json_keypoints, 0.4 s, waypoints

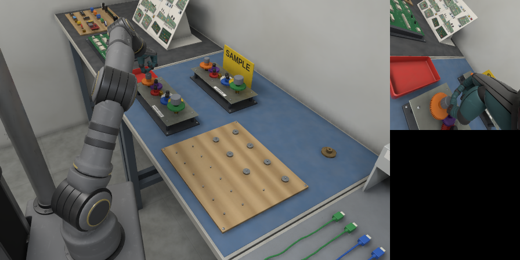R 288 514 92, 1 0 -100, 81 59 0, 0, tips 14 33 90, 16 42 91, 5 37 57. Base. Camera 179 -505 669, 20 74 -64, 97 -25 1
{"arm": {"points": [287.6, 513.9, 212.3, 280.3, 507.7, 92.2, 296.5, 519.5, 92.3], "thumb": [14.1, 33.0, 90.0], "index": [16.1, 42.2, 91.3], "middle": [5.0, 37.0, 57.2]}, "base": [0.0, 0.0, 0.000]}

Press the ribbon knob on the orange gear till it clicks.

{"arm": {"points": [285.9, 508.9, 234.8, 278.5, 502.7, 114.8, 294.7, 514.5, 114.8], "thumb": [14.6, 35.1, 89.1], "index": [16.4, 40.3, 90.2], "middle": [4.9, 37.2, 57.3]}, "base": [0.0, -0.2, 0.000]}
